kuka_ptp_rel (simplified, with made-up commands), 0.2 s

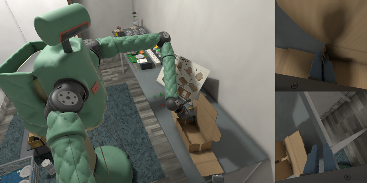R joints 58 67 -78 99 102 -43 -158, 769 -377 54, 27 57 -77, 3 -81 -59, 10. L joints 86 31 -121 115 22 -70 -57, 742 49 46, 71 -1 -70, 14 -98 15, 2. Torso joints 737. Base. Camera 424 -737 989, -5 76 -65, 100 2 -5

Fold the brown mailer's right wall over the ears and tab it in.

R: PTP_REL {A1 -0.67, A2 -0.44, A3 0.21, A4 -0.33, A5 0.76, A6 0.27, A7 -0.89}
R: GRIP(10.6)
L: PTP_REL {A1 0.01, A2 0.00, A3 0.00, A4 0.05, A5 -0.01, A6 -0.06, A7 0.02}
L: GRIP(0.0)
